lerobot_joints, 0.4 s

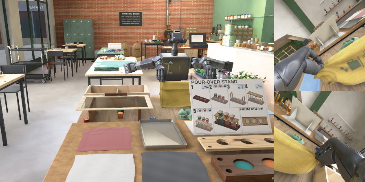R joints 97 46 -72 105 -143 69 -120, 654 -186 998, 47 2 -88, 88 3 47, 0, tips 15 38 124, 21 51 126, 5 51 126, -12 47 122, -28 49 109. L joints 100 44 -76 108 35 -75 68, 641 171 998, 47 2 -88, -88 -3 -47, 0, tips 16 -38 124, 21 -50 126, 9 -51 126, -12 -47 122, -27 -49 109. Torso joints 176. Base. Camera 2424 -431 1391, -97 2 -26, 2 100 0
{"right_j1.pos": 96.8, "right_j2.pos": 46.1, "right_j3.pos": -72.0, "right_j4.pos": 105.1, "right_j5.pos": -142.8, "right_j6.pos": 68.6, "right_j7.pos": -119.8, "right_grip.pos": 0, "right_thumb_x.pos": 15.0, "right_thumb_y.pos": 38.1, "right_thumb_z.pos": 124.3, "right_index_x.pos": 21.1, "right_index_y.pos": 51.2, "right_index_z.pos": 125.9, "right_middle_x.pos": 4.9, "right_middle_y.pos": 50.6, "right_middle_z.pos": 126.5, "right_ring_x.pos": -12.5, "right_ring_y.pos": 47.1, "right_ring_z.pos": 122.0, "right_little_x.pos": -27.6, "right_little_y.pos": 49.3, "right_little_z.pos": 109.3, "left_j1.pos": 100.0, "left_j2.pos": 43.8, "left_j3.pos": -76.2, "left_j4.pos": 108.0, "left_j5.pos": 34.6, "left_j6.pos": -75.5, "left_j7.pos": 67.7, "left_grip.pos": 0, "left_thumb_x.pos": 15.9, "left_thumb_y.pos": -37.8, "left_thumb_z.pos": 124.0, "left_index_x.pos": 21.4, "left_index_y.pos": -50.5, "left_index_z.pos": 125.7, "left_middle_x.pos": 8.7, "left_middle_y.pos": -51.2, "left_middle_z.pos": 126.1, "left_ring_x.pos": -12.4, "left_ring_y.pos": -46.8, "left_ring_z.pos": 122.0, "left_little_x.pos": -27.1, "left_little_y.pos": -48.6, "left_little_z.pos": 109.4, "t1.pos": 176.4, "forward.pos": 0.0, "left.pos": 0.0, "turn_left.pos": 0.0}

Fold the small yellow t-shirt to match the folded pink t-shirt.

{"right_j1.pos": 94.1, "right_j2.pos": 49.4, "right_j3.pos": -72.7, "right_j4.pos": 112.0, "right_j5.pos": -143.3, "right_j6.pos": 71.1, "right_j7.pos": -116.5, "right_grip.pos": 0, "right_thumb_x.pos": 21.7, "right_thumb_y.pos": 80.3, "right_thumb_z.pos": 99.2, "right_index_x.pos": 18.3, "right_index_y.pos": 24.6, "right_index_z.pos": 111.8, "right_middle_x.pos": 5.0, "right_middle_y.pos": 36.7, "right_middle_z.pos": 118.6, "right_ring_x.pos": -12.5, "right_ring_y.pos": 47.7, "right_ring_z.pos": 122.0, "right_little_x.pos": -27.5, "right_little_y.pos": 49.3, "right_little_z.pos": 109.3, "left_j1.pos": 97.5, "left_j2.pos": 46.1, "left_j3.pos": -76.8, "left_j4.pos": 114.4, "left_j5.pos": 34.6, "left_j6.pos": -78.6, "left_j7.pos": 70.7, "left_grip.pos": 1, "left_thumb_x.pos": 21.5, "left_thumb_y.pos": -78.3, "left_thumb_z.pos": 100.1, "left_index_x.pos": 18.2, "left_index_y.pos": -25.2, "left_index_z.pos": 112.5, "left_middle_x.pos": 5.1, "left_middle_y.pos": -39.1, "left_middle_z.pos": 118.3, "left_ring_x.pos": -12.4, "left_ring_y.pos": -46.7, "left_ring_z.pos": 122.0, "left_little_x.pos": -27.0, "left_little_y.pos": -48.6, "left_little_z.pos": 109.4, "t1.pos": 176.4, "forward.pos": 0.2, "left.pos": -0.1, "turn_left.pos": 0.0}
